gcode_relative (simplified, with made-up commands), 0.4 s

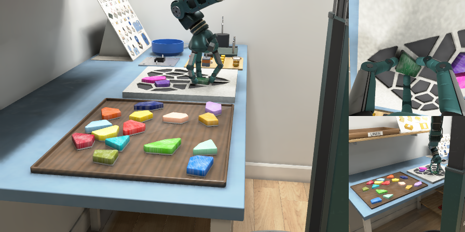R 285 -282 36, 1 0 -100, 97 -22 1, 47, tips 0 -31 152, 28 16 153, -27 16 152. Base. Camera 262 1184 395, 8 -94 -32, -100 -8 0

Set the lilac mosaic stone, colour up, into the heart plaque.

G91 G1 X3.2 Y4.5 Z17.3 A-1.2 B-1.1 C2.0 S70.0
M100 (thumb) 0.0 -13.0 0.1
M100 (index) 11.4 6.4 0.3
M100 (middle) -12.4 7.4 0.3
